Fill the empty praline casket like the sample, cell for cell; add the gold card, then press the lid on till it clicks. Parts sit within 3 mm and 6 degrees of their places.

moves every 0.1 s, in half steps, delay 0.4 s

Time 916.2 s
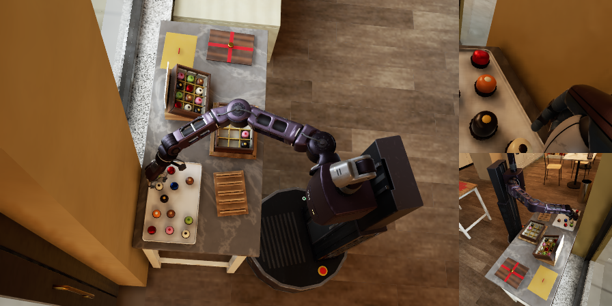C570 R459953387513597480415500447021t512516604i513563605m505536562r492534555l482533550e532897436

R503528497
R501524498t500504500i500496500
R502514499t500504500i500496500
Ri500496500
Rt500498500i500498500
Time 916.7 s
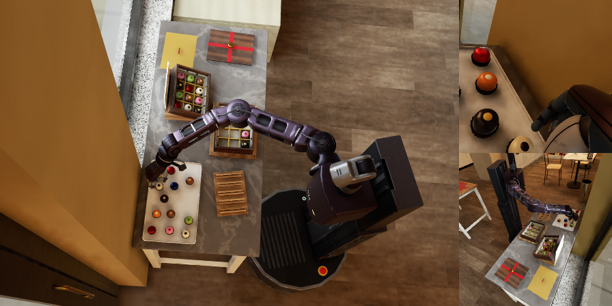C570 R459955387513597480415500447020t512517604i513562605m505536562r492534555l482533550e532898436

Rt500503499i500497499
Rm500500498r500500498l500500498
Rt500505499i500496499
Rt500504500m500500497r500500497l500500498
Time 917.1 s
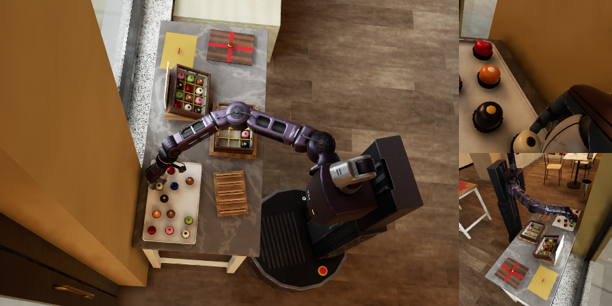C570 R459958386513597480415500447014t513521604i513559605m505536562r492534555l482533550e532900435

Rl500500498
Rm500500498
Rr499501499l500501499
hold
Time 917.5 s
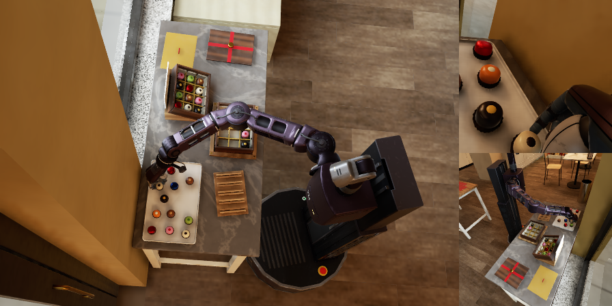C570 R459958386513597480415500447014t512521604i513558605m505536560r492534553l482533548e532900435

R502484499
R502454499
R507428504
R520414511500498500500
R542430529500496500500e525456555
R567456551500494500500
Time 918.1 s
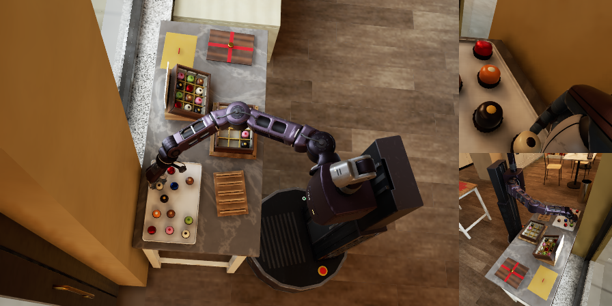C570 R459958387513597480415500447013t512521604i512558605m505536558r491534551l482534546e532900435

R590484569500492500500
R600496576499492498500
R600498576499490498500
R598500575499490498500
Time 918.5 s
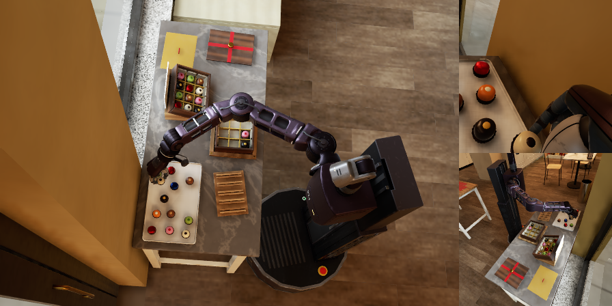C570 R463944389513597480415500447013t512521604i512557605m505536558r491534551l482534546e534892442

R598500575499490498500
R598500575499490498500
R600500576499490498500
R600502576500490500500
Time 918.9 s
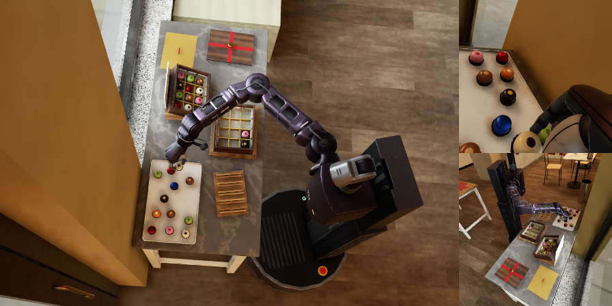C570 R480942403513597480418500443013t512521604i512557605m505536558r491534551l482534546e549890460

R598500575500490500500
R598500575501490498500
R596500576501492498500
R596500576499492498500
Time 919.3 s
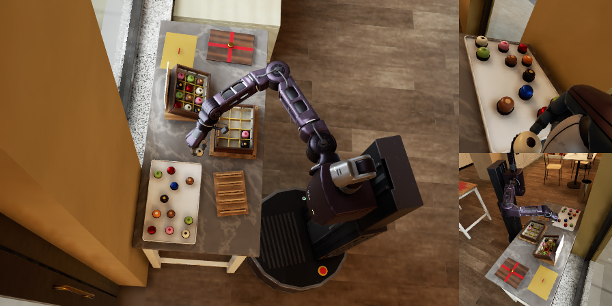C570 R499942418515597481422500438013t512521604i512557605m505536558r491534551l482534546e568889473

R598500577499490498500e605502510
R598500577499490498500e603508503
R590506569499490498500e589510498
R577516561499492498500
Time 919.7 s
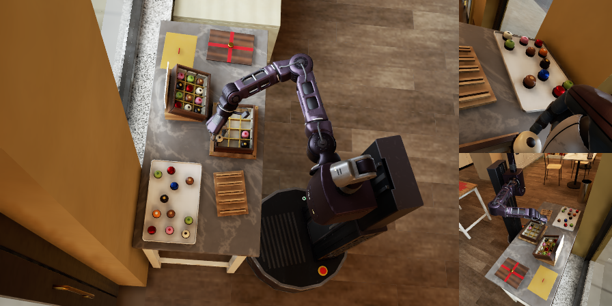C570 R518942433516597483426500433013t512521604i512557605m505536558r491534551l482534546e588887479

R552530541
R527542521
R506540507
R500524500
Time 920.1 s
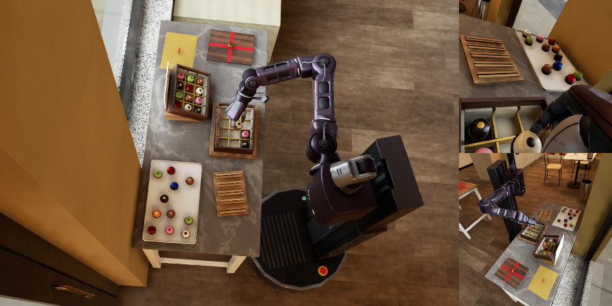C570 R537942448517597483430500429013t512521604i512557605m505536558r491534551l482534546e609887479

hold
hold
hold
hold
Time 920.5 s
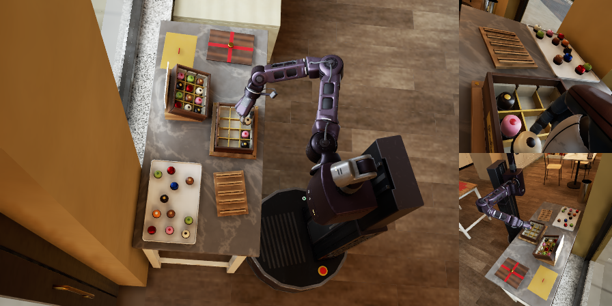C570 R544949453518597483431500427013t512521604i512557605m505536558r491534551l482534546e614887479

hold
R497500497
hold
R497500497
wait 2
R499500498
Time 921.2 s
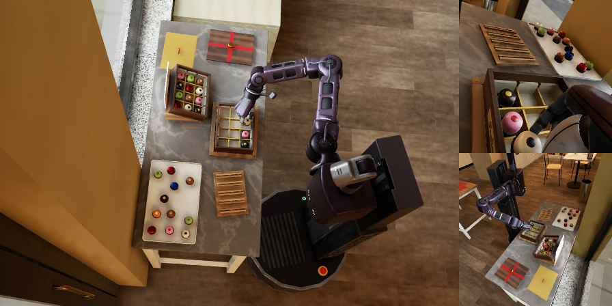C570 R544950453518597483431500427013t512521604i512557605m505536558r491534551l482534546e613888479

R499504498
R499520498
R498536499
R498540499
R499532498i501497500
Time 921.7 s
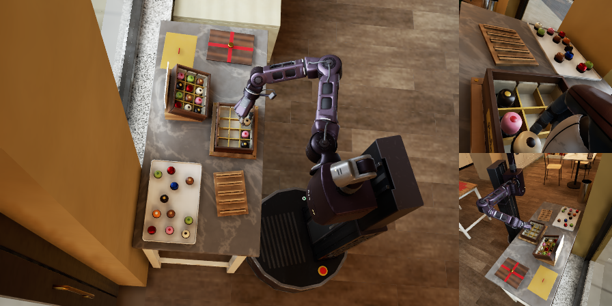C570 R544950453518597483431500427013t512521604i512557605m505536558r491534551l482534546e613888479

R501518498t500501500i500499500
Rt500499500i500501500
Rt500498500
hold
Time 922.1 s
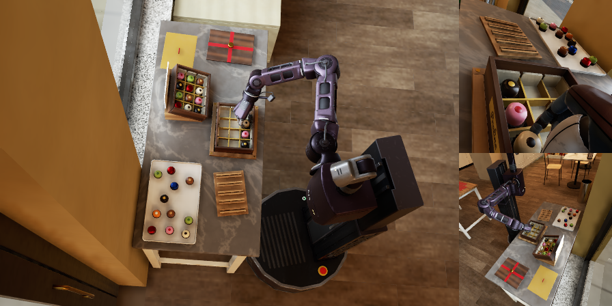C570 R544955453518597483431500427013t512521604i512557605m505536558r491534551l482534546e611888479

hold
R499498498i500501500
R498494499t500496500i500503500
R498490499t499495500
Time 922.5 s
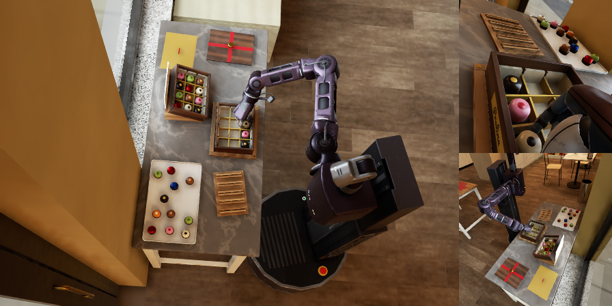C570 R544958453518597483431500427014t513521604i513558605m505536558r491534551l482534546e610889479

R499486498i500503500
R499472498t499497500i500499500
R496456495t500496500i499500500
R486442481502500501500t500497500i500501500m500500501r500500501l500500501
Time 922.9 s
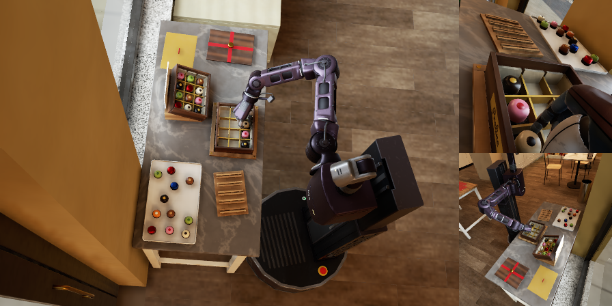C570 R543957453518597483431500427016t513519604i513560605m505536558r491534551l482534546e610889479

R471440465503500503500t500499500m500500503r500500502l500499502
R449456440506502505500t501501500
R430480421506502505500m500500503r500500502l501499502
R422496408506504507500i500501500r500500502
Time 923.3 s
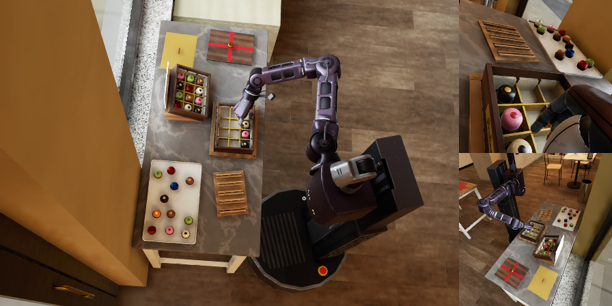C570 R543951453518597483431500427021t512515604i512561605m505536558r491534551l482534546e612888479

R420500407509504508500
R422500406509504508500l500500501
R422500406509504508500
R422500406507504508500
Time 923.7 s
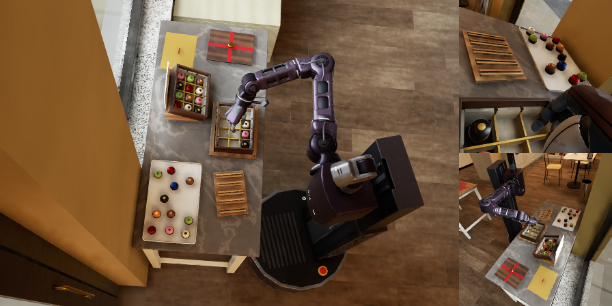C570 R532944441515598487430501428021t513515604i513562605m505536561r491534554l482533549e605886480

R422500406507504508500
R420500407509504508500
R420498407509504508500e392506453
R422498408509502508500
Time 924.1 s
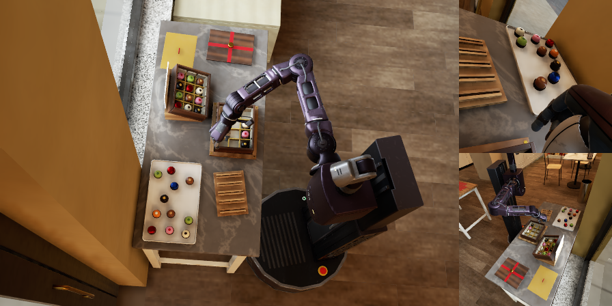C570 R517944424510599492428502430022t513515604i512563605m505536562r491534555l482533550e586887478

R426500412509502508500
R438516425507504508500
R451532442506504507500
R472544471
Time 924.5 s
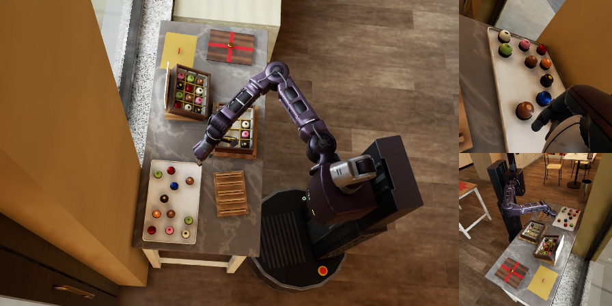C570 R501944406506600497427502432022t513515604i512563605m505536562r491534555l482533550e565890471

R488546489
R500532500
hold
hold
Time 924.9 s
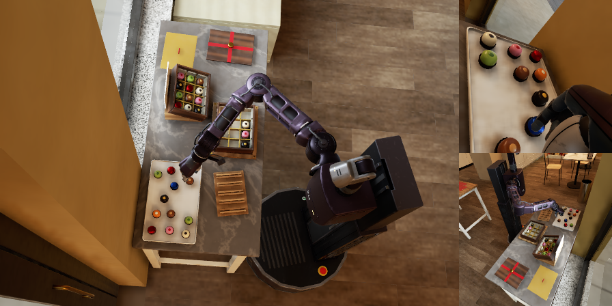C570 R489948393502600501426502433022t513515604i512563605m505536562r491534555l482533550e548891460

hold
hold
hold
hold
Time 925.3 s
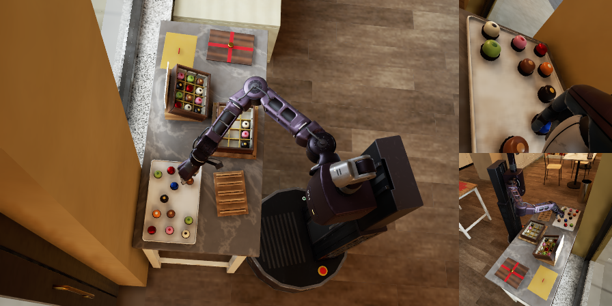C570 R489953392502600501426502433022t513515604i512563605m505536562r491534555l482533550e546894458

R504498499
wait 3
R501512498
R501522498t500505500i500496500
R501528498
R502524499i500496500
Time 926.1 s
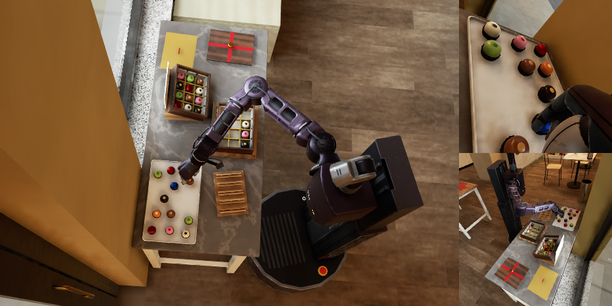C570 R489953392501600502426502433022t513515604i512563605m505536562r491534555l482533550e547894458

R502514499t500503500i500496500
Rt500503500i500496500
Rt500503500i500498500
Ri501498500
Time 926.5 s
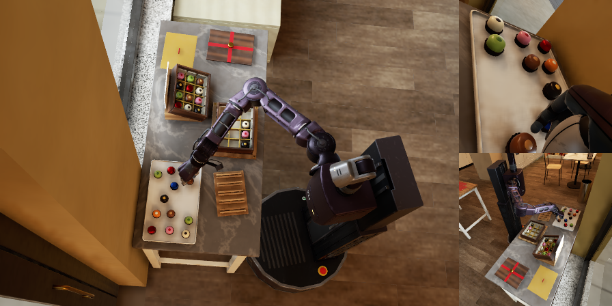C570 R489957392502600502426502433017t513519604i513561605m505536562r491534555l482533550e546895457

Rt500503499i501496499m500500498r500500498l500500498
Rt500504499i500495499
Ri500495499m500500498r500500498l501500498
Rm500500498r500500498l501501498
hold
Rm500501498
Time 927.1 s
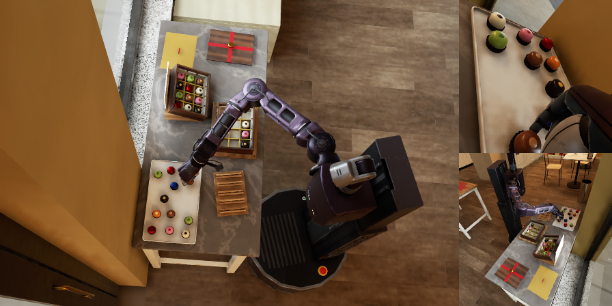C570 R489958392502600501426502433014t513521604i513559605m505536561r491534555l482533550e546896457

hold
R501484498
R501458498
R505432503
R512418511
R529430533
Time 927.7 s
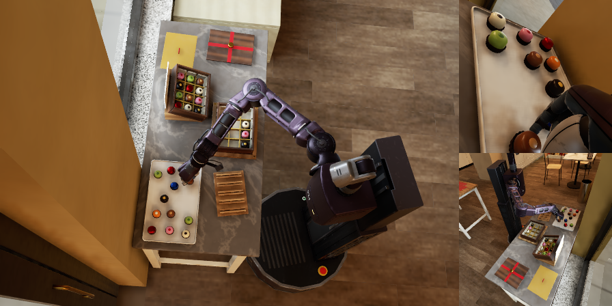C570 R489958392502600502426502433014t513521604i513558605m505537558r491534552l482534547e546896457

R549456560501500498500
R566482582
R573494591503500497500
R574500593
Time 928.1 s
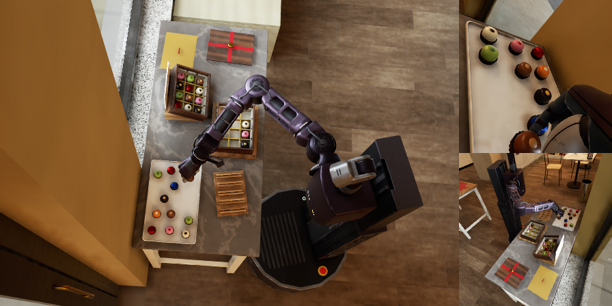C570 R489948393501600501425502433014t513521604i513558605m505537557r491534552l482534547e548892459

R573502591503498497500
R574500593503498495500
R573500591
R573500591503500495500
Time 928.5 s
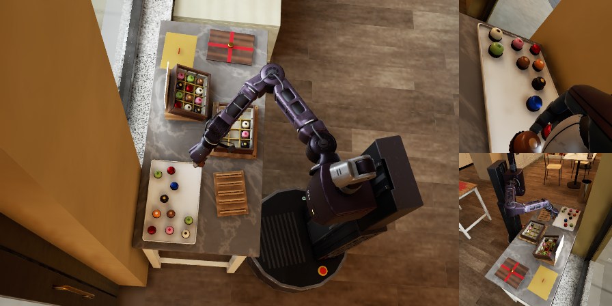C570 R501942408502600502425503434014t513521604i513558605m505537557r491534552l482534547e563889470

R571502591
R571500591503500497500
R571500591503500497500e603506503
R571500591e594514495
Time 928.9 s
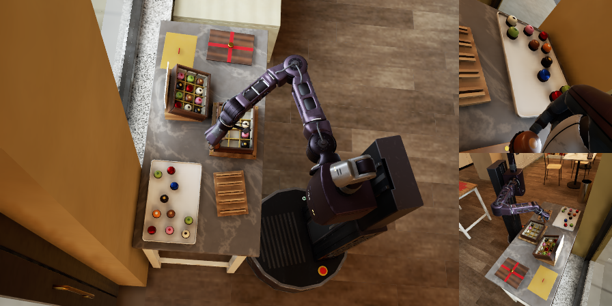C570 R515942426504600504426505433014t513521604i513558605m505537557r491534552l482534547e583887478

R569500590501500496500e589512490
R565506585503500495500
R554518569
R537532547
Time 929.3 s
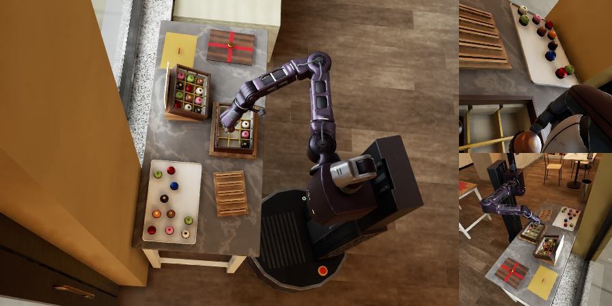C570 R529942444505600506426508433014t513521604i513558605m505537557r491534552l482534547e604885480

R517542522
R504536505
R499520498
R499506496
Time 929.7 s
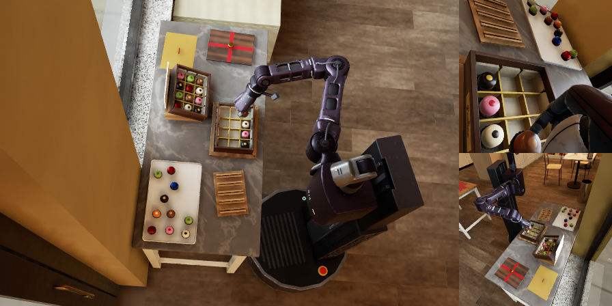C570 R542943461507600506426510433014t513521604i513558605m505537557r491534552l482534547e619887477

hold
hold
hold
hold
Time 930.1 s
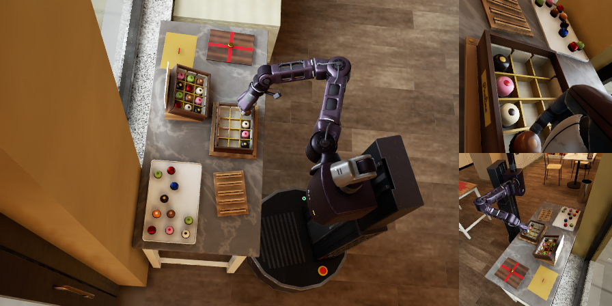C570 R545950464508599507426510433014t513521604i513558605m505537557r491534552l482534547e621887477

R498500499
R495500497
hold
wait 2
R501518498
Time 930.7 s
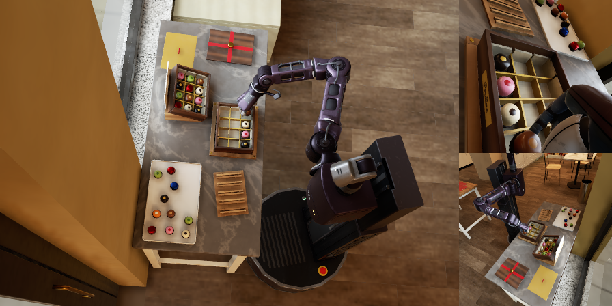C570 R545950464508599507426510433014t513521604i513558605m505537557r491534552l482534547e620887477

R502534499
R500540500
R498530499i500497500r500500499
R499518496t500501500i500499500r500500499
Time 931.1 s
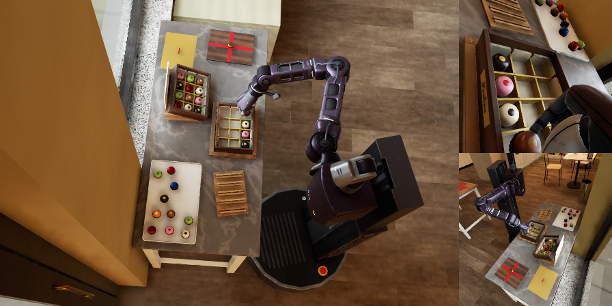C570 R544950464508599507426510433014t513521604i513558605m505537557r491534552l482534547e620887477

Rt500499500i500501500r500500501
Rr500500501
hold
Rt501499500
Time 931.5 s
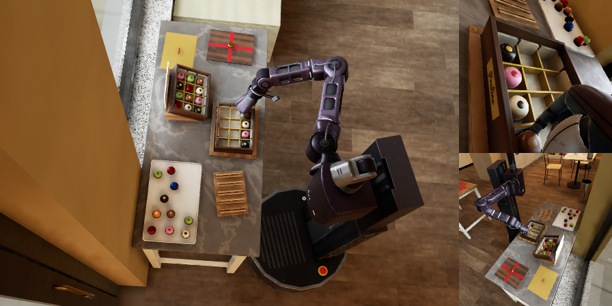C570 R544957464508599507426510433014t513521604i513558605m505537557r491534552l482534547e618888478

hold
Rt501498500
R499498498t501496500i500503500
R499496498
R499492496t501495501i500504500
R497488497t502495501i500504500
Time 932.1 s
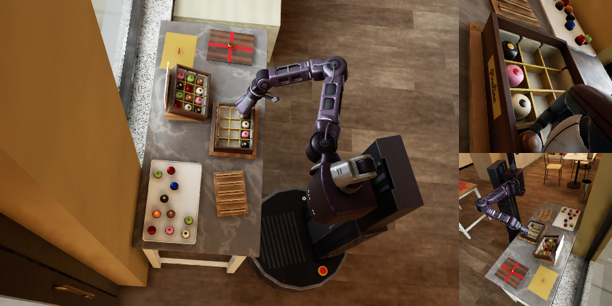C570 R544958464508599507426510433014t512521604i513558605m505537557r492534552l482534547e618888478

R497476497e506506498
R499460496t501496500i500503500
R493446483t500496500
R482440461498500499500t499499500m500500502r500500501l500500501
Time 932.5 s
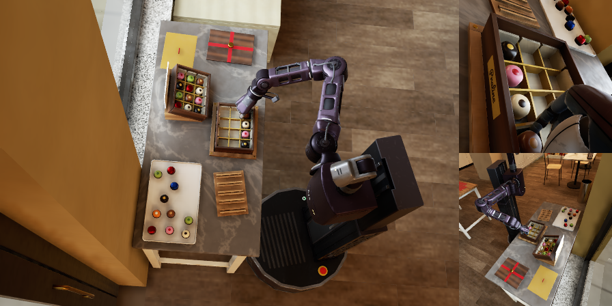C570 R544957464508599507426510433015t512520604i513559605m505537557r492534552l482534547e618888478

R467452433496502499500m500500504r500500502l500499502
R456474409493502498500t499501500l500499502
R449492392491502498500m500500503r500500502l500499502
R447500386491502498500
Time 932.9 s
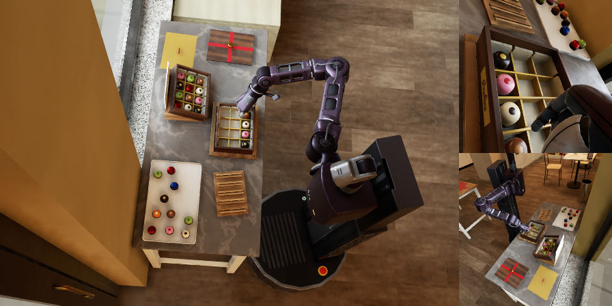C570 R544950463508599507426510433022t514515604i513563605m505537557r492534552l482534547e620888477

R447500386491502498500r500500501
R447500386491502498500
R447500384491502498500
R449500384491502498500
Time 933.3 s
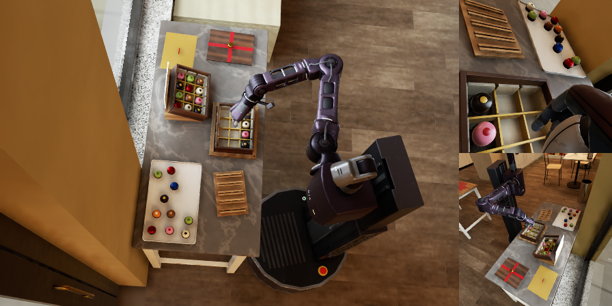C570 R536944447509600503425508434022t513515605i513563605m505537561r492534554l482533549e611886479

R449498386491504498500
R449498386491504498500
R448500388
R448500388494502500500e391506449
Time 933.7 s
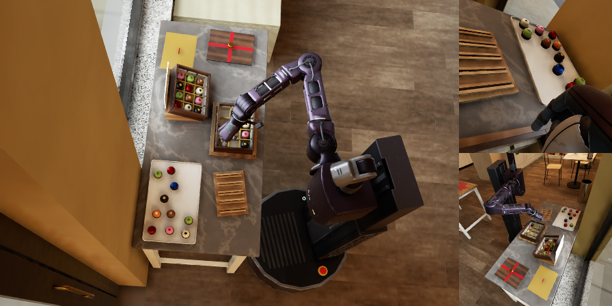C570 R525944425510599497425506434022t513515605i513563605m505537562r492534555l482533550e591887479

R450500388491502498500
R450498388491504498500
R450500388491504498500
R449500386492504500500
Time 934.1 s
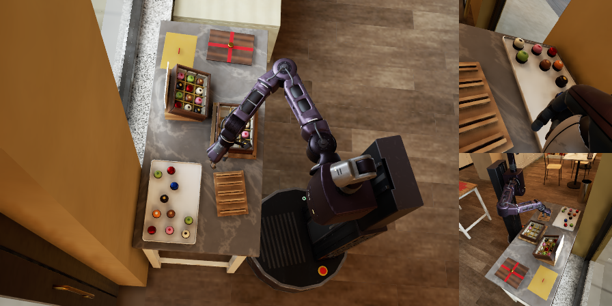C570 R515944403512599492424504435022t513515605i513563605m505537562r492534555l482533550e569889473

R450500388492502500500
R450500390492502500500
R448500388491502498500
R448498388491504498500e444506402
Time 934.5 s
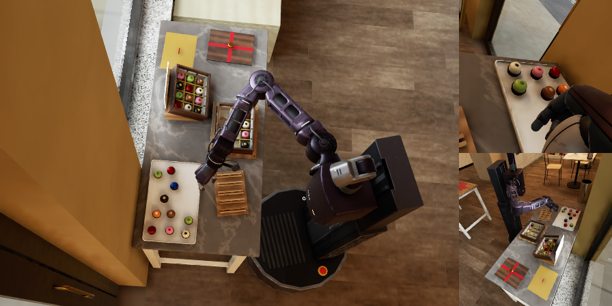C570 R505944381513598486423502437022t513515605i513563605m505537562r492534555l482533550e549891460

R453506399492504500500
R461520418494502502500
R475536445496502501500
R488546472
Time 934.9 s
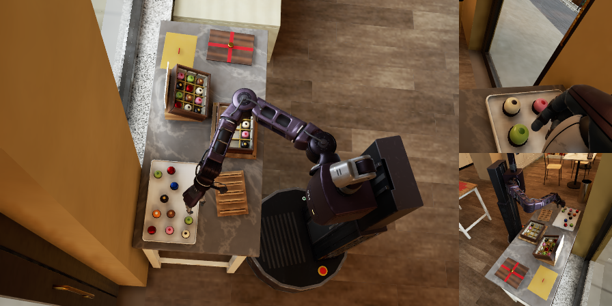C570 R495944359514597481422499438022t513515605i513563605m505537562r492534555l482533550e534894442

R496542493
hold
R502506501
hold
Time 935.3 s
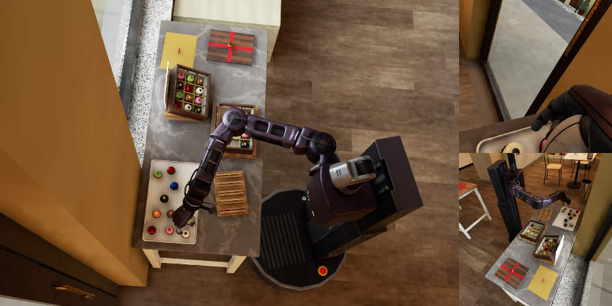C570 R487948342515596477421497439022t513515605i513563605m505537562r492534555l482533550e527896427

hold
hold
hold
hold
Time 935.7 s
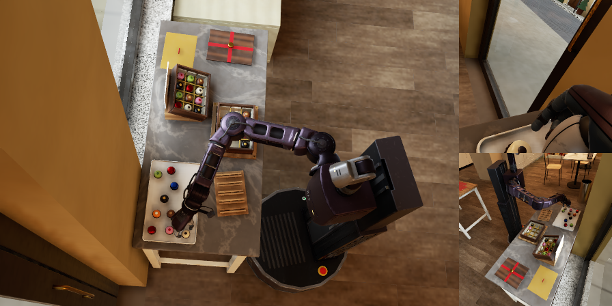C570 R486953341514596477421497439022t513515605i513563605m505537562r492534555l482533550e527900425

R504498499
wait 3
R503512497
R503522497t500505500i500496501
R503528497
R502524499t500505500i500496500
R502514499t500504500i500493500
